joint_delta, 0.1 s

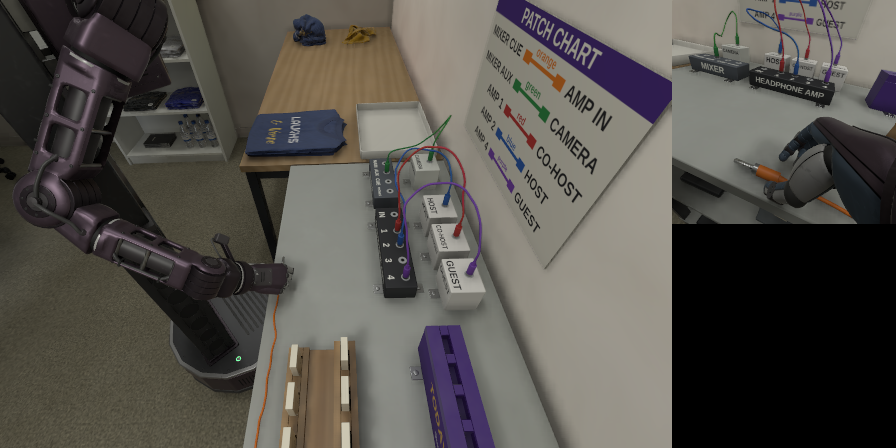R joints -49 2 47 94 95 -42 -39, 105 -372 26, 35 40 -85, 75 -66 0, 17, tips 13 19 104, 13 59 105, 5 37 62, -8 34 55, -18 33 50. Torso joints 814. Base. Camera -52 -793 630, 43 54 -72, 75 -66 -4

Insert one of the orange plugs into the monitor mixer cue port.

R517500497473504501477495t500504500i500496500m500500500l500500500 B500500500
